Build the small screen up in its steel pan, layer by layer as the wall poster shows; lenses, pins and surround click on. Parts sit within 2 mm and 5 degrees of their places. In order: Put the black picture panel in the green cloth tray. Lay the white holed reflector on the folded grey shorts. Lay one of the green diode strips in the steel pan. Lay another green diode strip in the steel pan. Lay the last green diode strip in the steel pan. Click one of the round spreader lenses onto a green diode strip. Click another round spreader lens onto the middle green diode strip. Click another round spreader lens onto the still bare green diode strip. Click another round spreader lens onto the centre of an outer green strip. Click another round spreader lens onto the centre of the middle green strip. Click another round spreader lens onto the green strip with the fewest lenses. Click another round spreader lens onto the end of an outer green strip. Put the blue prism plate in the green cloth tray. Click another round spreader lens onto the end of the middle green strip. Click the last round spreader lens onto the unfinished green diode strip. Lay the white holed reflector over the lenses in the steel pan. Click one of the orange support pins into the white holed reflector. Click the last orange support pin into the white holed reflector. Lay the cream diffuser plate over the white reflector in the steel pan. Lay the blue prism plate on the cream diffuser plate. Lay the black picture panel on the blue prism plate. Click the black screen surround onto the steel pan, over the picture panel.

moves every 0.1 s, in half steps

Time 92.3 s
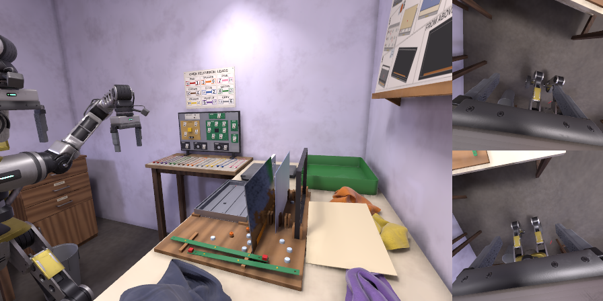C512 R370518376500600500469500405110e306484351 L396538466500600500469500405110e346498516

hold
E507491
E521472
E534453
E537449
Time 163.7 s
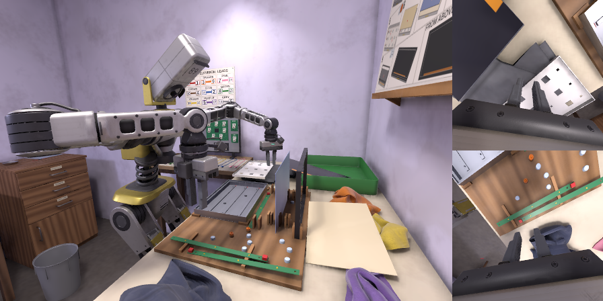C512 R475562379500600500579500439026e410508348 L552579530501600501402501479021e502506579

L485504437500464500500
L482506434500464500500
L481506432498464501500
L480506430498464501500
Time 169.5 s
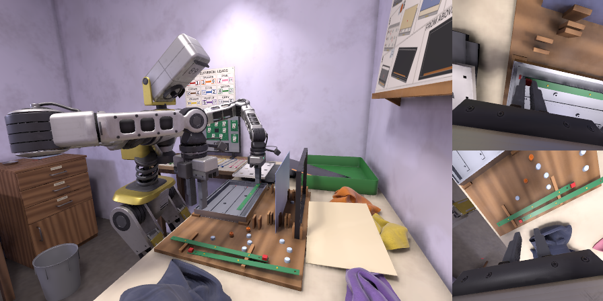C512 R475562379500600500579500439026e410508348 L529588488499600499462499408011e517503553

L493524509502500499500e501504502
L497518503e503502492
hold
hold
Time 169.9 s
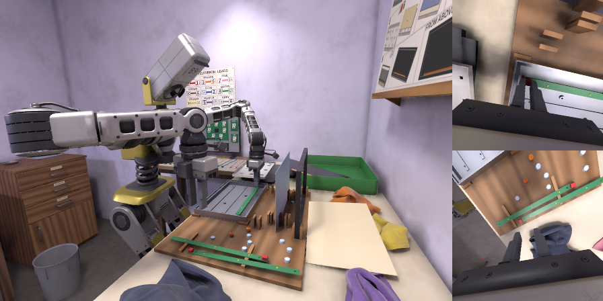C512 R475562379500600500579500439026e410508348 L528592489500600500462500408011e517504553

L500500500
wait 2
L499502498
L499506498
L499508498
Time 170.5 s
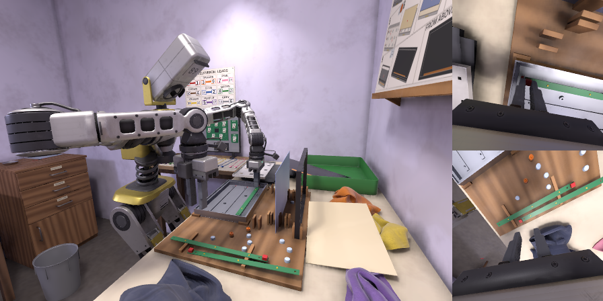C512 R475562379500600500579500439026e410508348 L528593489500600500462500408011e517504552

L498510501
L498510501
L498512501
L498514501
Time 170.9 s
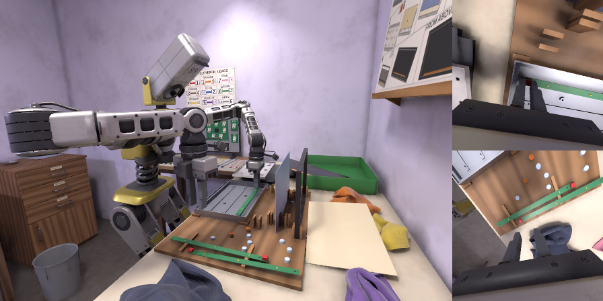C512 R475562379500600500579500439026e410508348 L528593489500600500462500408011e518505552

L498516501503498501500
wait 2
L498512501
L498508501
L498504501
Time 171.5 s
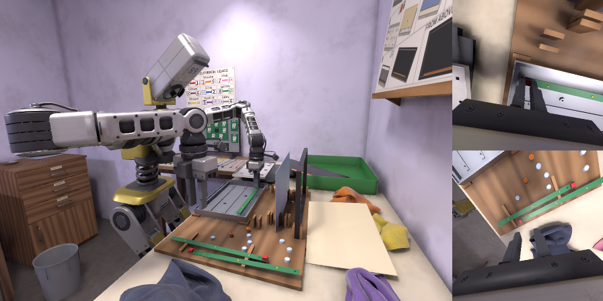C512 R475562379500600500579500439026e410508348 L528593489500600500463500407011e518505552

L498498501
hold
L498496501
L498498501
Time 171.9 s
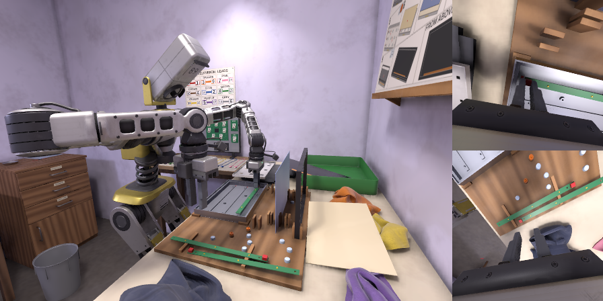C512 R475562379500600500579500439026e410508348 L527593489500600501462501407011e518505552

L500502500
L500506500
L500508500
L500506500
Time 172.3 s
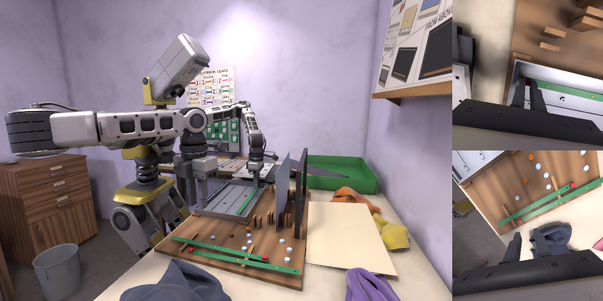C512 R475562379500600500579500439026e410508348 L527594489500600501462501407011e518505552

L500506500
hold
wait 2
L500504500502500499500
L500504500504500498500
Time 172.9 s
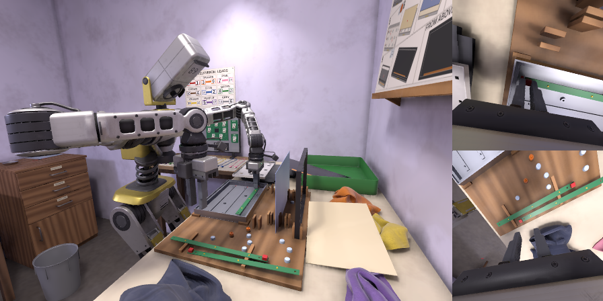C512 R475562379500600500579500439026e410508348 L527594489500600501462501407011e518505552

L500504500506500498500
hold
L500504500504500498500
L500502500
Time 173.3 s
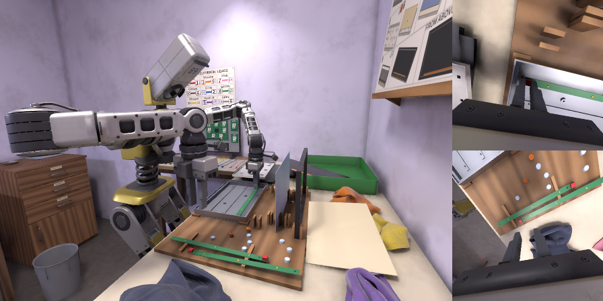C512 R475562379500600500579500439026e410508348 L527594489502600503462504407011e518505550

L500502500504500498500
hold
L500504500504502498500
hold
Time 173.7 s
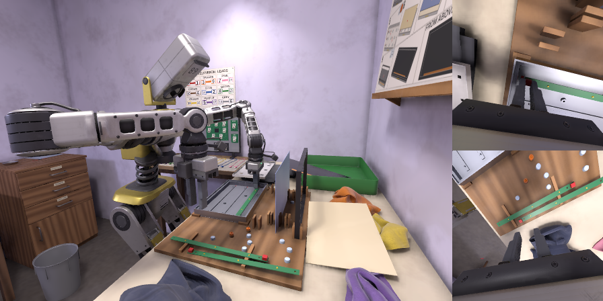C512 R475562379500600500579500439026e410508348 L527594489502600504462505408011e518505550

hold
hold
hold
L500504500501498502500
L500504500501496502500
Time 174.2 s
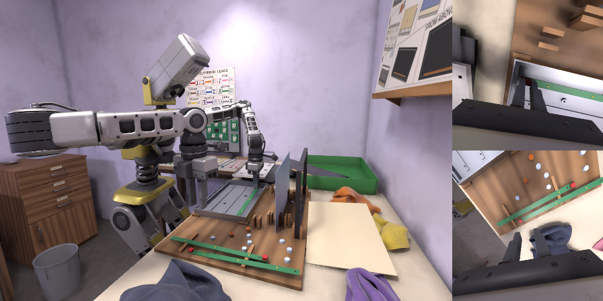C512 R475562379500600500579500439026e410508348 L527594489502600505462505408011e518505550

hold
L500504500502498499500
L500504500502500499500
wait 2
L500500500500500500500
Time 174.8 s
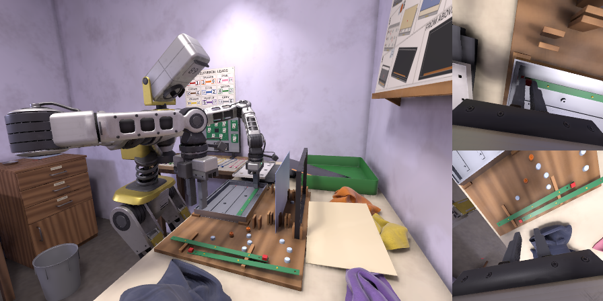C512 R475562379500600500579500439026e410508348 L527594489502600505462506408011e519505549

hold
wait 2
R514506496500498500494 L500500500500500500510
R530516494500496500500 L500500500500500500507
R551528487500492500500
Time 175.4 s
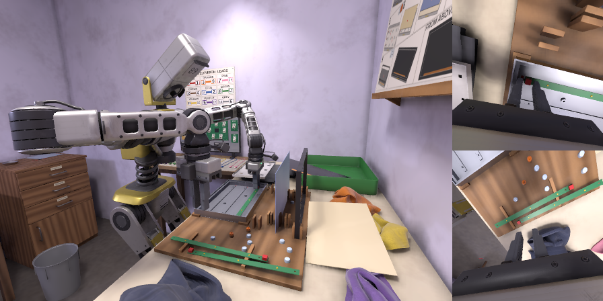C512 R478564378500600500580500440020e413507348 L527594489502600505462506408018e518505549

R566536482500488500500e564488503
R578542479500486500500e574490505 L500494500
R584546479500484500500e581488511 L501484502
R586546478499484498500 L499466507500504500500
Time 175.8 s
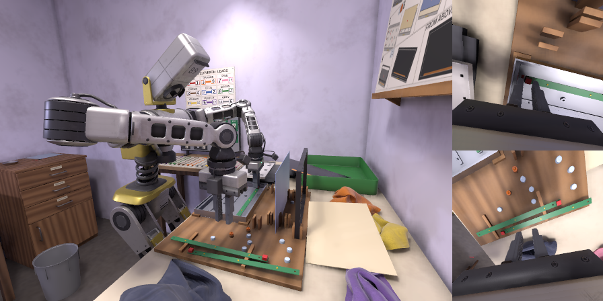C512 R494572374499600500586501449020e428504349 L527592489502600505462506408018e518504550

R587544480499484498500 L497450514500506500500
R583542479499486498500 L497438528498510501500
R576540480499486498500 L494432542496516502500
R559530485499490498500 L492430556497518503500
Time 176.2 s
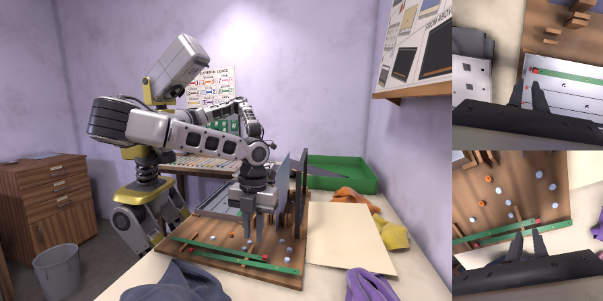C512 R511582370499600500591501458020e445505354 L527580495502600504455504411018e513499559

R540520491499494498500 L490432563497516503500e451478574
R519510494499496498500 L489434566499516503500
L489434566499514503500
L489436564497512503500
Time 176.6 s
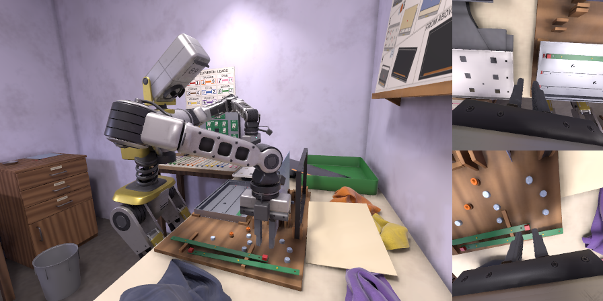C512 R517584368500600500592500462020e449507356 L524565509501600501445502417018e502496575

R500498500500500500500 L491442559498512501500
L493456544498510501500
L498470529501506502500
L500486515
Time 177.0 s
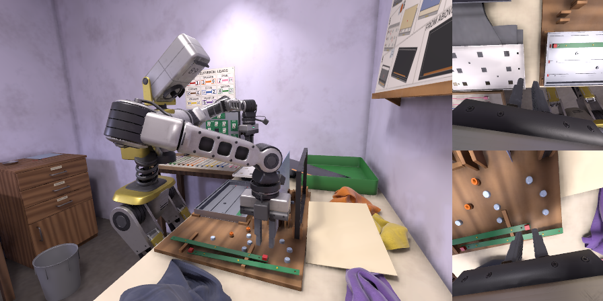C512 R517584368500600500592500462020e449507356 L523555518500600500439500421018e493498585

L500496504
hold
hold
R500510500 L505498511
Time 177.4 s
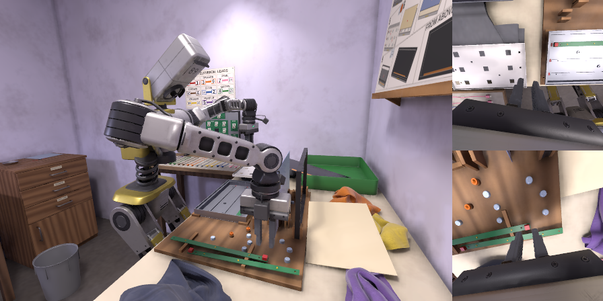C512 R517584368500600500592500462020e449507356 L523555519500600500439500421018e493498585

R498520501 L511498526
R496530502 L520494546
R496536502 L525492561
R498532501 L528492569
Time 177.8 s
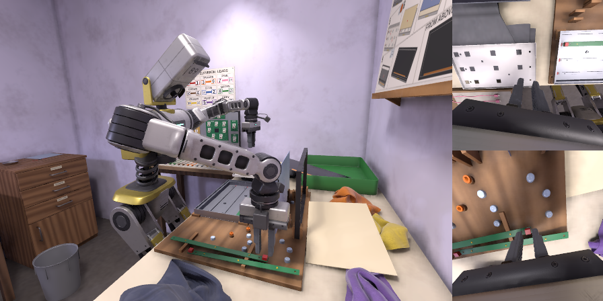C512 R516591368500600500592500462020e450509356 L527553530500600500439500421018e489502589

R500524500 L527494567
R500516500 L522494551
R500512500 L515496535
L507498517
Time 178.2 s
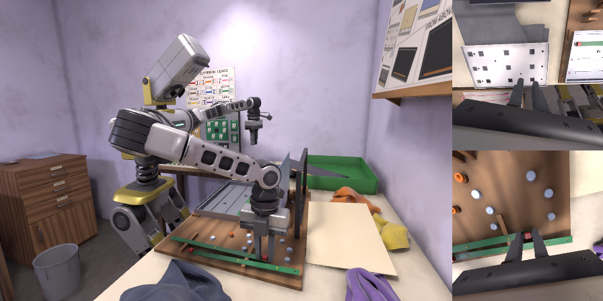C512 R516594368500600500592500462020e451511356 L532552540500600500439500421018e484506593

hold
L500500500
R500500500500500500480
hold
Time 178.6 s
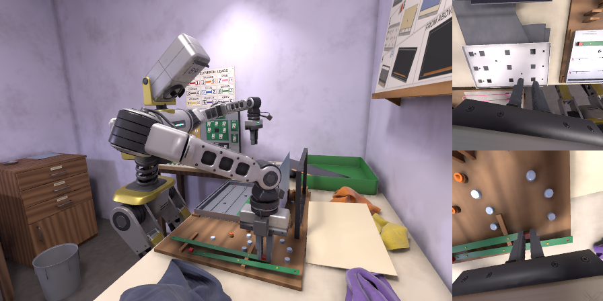C512 R516594368500600500592500462011e451511356 L532552540500600500439500421018e484506593

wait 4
R500498500
R500492500
R499482503
R495470513500494500500
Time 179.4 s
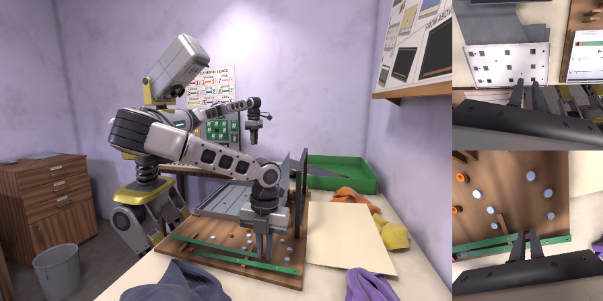C512 R516592369500600500592500462011e451510356 L532552540500600500439500421018e484506593

R489462531500488500500
R483460556501480502500
R477462578501472502500e500470504
R476466591501466502500 Le498496501
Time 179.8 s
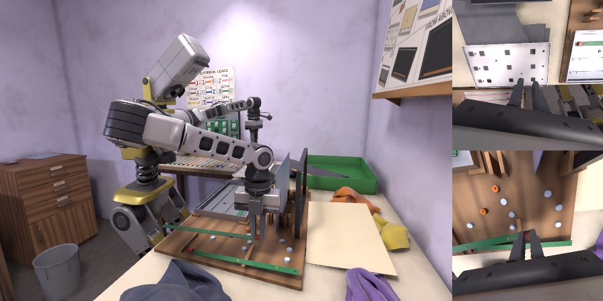C512 R513584380500600500597500475011e449506356 L532552540500600500439500421018e484506593

R476472595501464502500
R478478599501464502500
R480482600500464500500
R485484600501464502500
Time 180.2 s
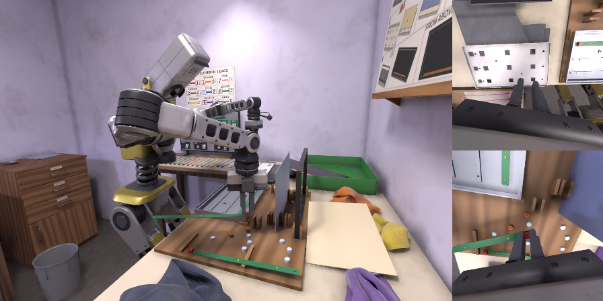C512 R508579400499600499600501502011e454501359 L532552540500600500439500421018e484506593

R487488601501464502500
R493492604501464502500
R495496605500464500500
R500498605502464499500
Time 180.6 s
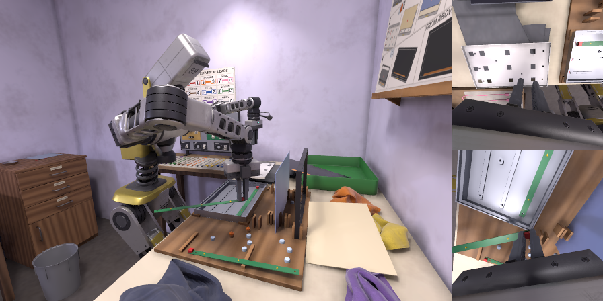C512 R506577422499600499596502528011e466500368 L532552540500600500439500421018e484506593

R502500604503464501500e558494564
R504500605503464501500
R509502605502464499500
R511506604502462499500
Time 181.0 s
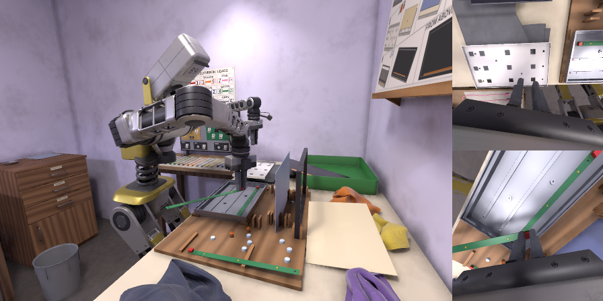C512 R507577445499600499585501553011e478499384 L532552540500600500439500421018e484506593

R514506603500462500500
R514508603500464500500
R517512604502464499500
R519516603502464499500
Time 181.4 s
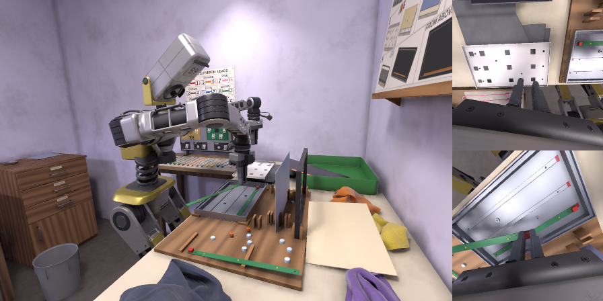C512 R510579467498600499567502574011e488503403 L532552540500600500439500421018e484506593

R520520600501464497500
R519526594501466497500
R519532588501468497500
R514538568501474497500
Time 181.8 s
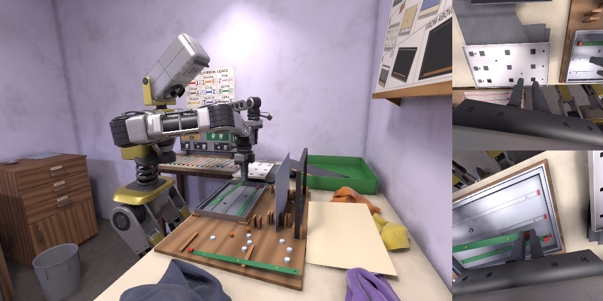C512 R514585488499600499546501589011e491510423 L532552540500600500439500421018e484506593

R511540545501482497500
R507532521502492499500
R502522506
R502512499
